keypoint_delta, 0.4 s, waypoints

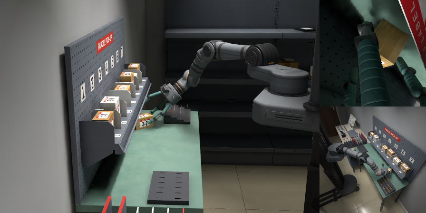R -79 650 2025, -79 60 -15, 59 80 11, 93. Camera 706, 0 29 96, 100 1 0

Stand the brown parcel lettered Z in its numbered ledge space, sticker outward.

R496503500500500500500500500
